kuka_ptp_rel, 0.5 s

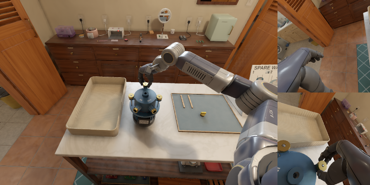R joints 43 83 -79 82 78 -63 6, 587 -145 203, 0 0 -100, 85 53 0, 18, tips 13 28 124, 24 61 125, 6 61 124, -10 40 59, -21 40 54. L joints 95 86 -58 113 77 -91 32, 378 441 308, 0 0 -100, -94 -35 0, 96, tips 15 12 123, 21 -106 124, 4 -106 125, -13 -107 122, -28 -104 102. Torso joints 629. Base. Head -12 45. Camera 101 -4 638, 70 -15 -70, -21 -98 1

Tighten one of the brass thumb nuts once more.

R: PTP_REL {A1 -2.07, A2 2.88, A3 -3.60, A4 4.41, A5 -12.66, A6 -4.05, A7 29.35}
R: GRIP(2.0)
R: SET_thumb({thumb_x 3.7, thumb_y 10.3, thumb_z -5.8})
R: SET_index({index_x -1.2, index_y -3.4, index_z -2.3})
R: SET_middle({middle_x 0.2, middle_y -5.1, middle_z -1.7})
R: SET_ring({ring_x -0.3, ring_y 1.0, ring_z -1.5})
R: SET_little({little_x -0.7, little_y 1.7, little_z -2.1})
L: PTP_REL {A1 -0.06, A2 -0.04, A3 -0.12, A4 0.14, A5 -0.13, A6 0.03, A7 0.16}
SET_torso({t1 0.9})
